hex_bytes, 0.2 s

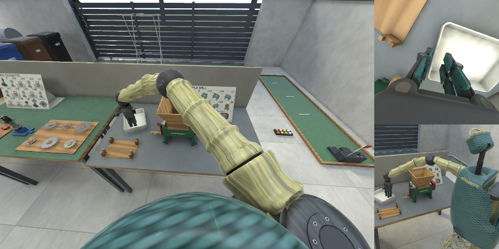R -423 690 688, -1 100 0, -33 0 94, 28. Base. Head -19 46. Camera 792, 0 72 70, 100 0 0

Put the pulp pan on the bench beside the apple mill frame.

7EF7E3894800800800C0F800800800800800
